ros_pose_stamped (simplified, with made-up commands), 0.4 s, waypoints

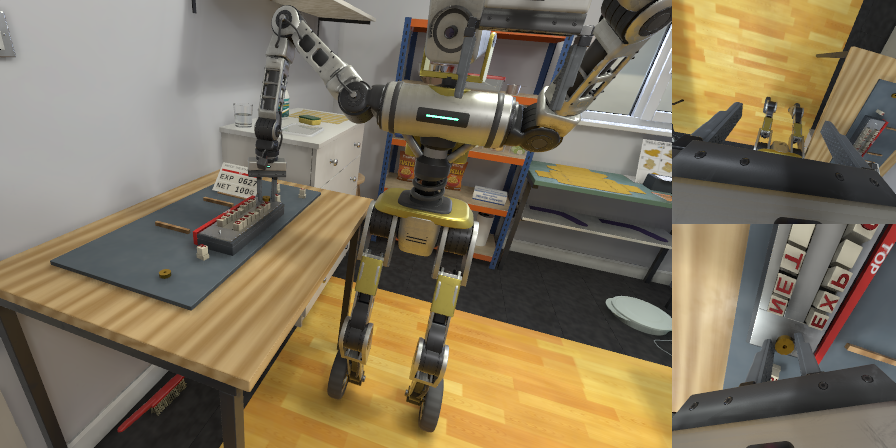R 81 -472 69, 0 0 -100, 54 -84 0, 30. L 458 83 464, 0 0 -100, 0 -100 0, 110. Base. Camera 1000 20 491, -87 -24 -43, -31 95 9
right_pose: {position: {x: 0.0809, y: -0.4719, z: 0.0687}, orientation: {x: 0.960, y: 0.280, z: 0.000, w: 0.001}}
right_gripper: {position: 0.0298}
left_pose: {position: {x: 0.4579, y: 0.0833, z: 0.4635}, orientation: {x: 1.000, y: 0.000, z: 0.000, w: 0.000}}
left_gripper: {position: 0.1100}
base: {forward: 0.0000, left: 0.0000, turn_left: 0.000}

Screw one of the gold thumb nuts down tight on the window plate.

right_pose: {position: {x: 0.0810, y: -0.4724, z: 0.0684}, orientation: {x: 0.824, y: 0.566, z: 0.000, w: 0.002}}
right_gripper: {position: 0.0198}
left_pose: {position: {x: 0.4577, y: 0.0842, z: 0.4640}, orientation: {x: 1.000, y: 0.000, z: 0.000, w: 0.000}}
base: {forward: 0.0006, left: 0.0000, turn_left: 0.000}
